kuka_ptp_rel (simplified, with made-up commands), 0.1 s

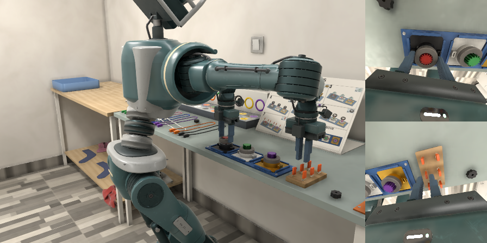R joints 103 76 -117 119 -95 75 -148, 370 -342 70, 0 0 -100, 19 -98 0, 17. L joints 82 14 -99 117 -102 84 -75, 297 -10 53, 0 1 -100, 1 -100 -1, 55. Torso joints 370. Base. Camera -372 -1037 456, 41 87 -26, 90 -43 -3

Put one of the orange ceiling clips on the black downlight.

L: PTP_REL {A1 -0.14, A2 -0.01, A3 -0.15, A4 -0.08, A5 -0.20, A6 -0.11, A7 -0.02}
L: GRIP(49.0)
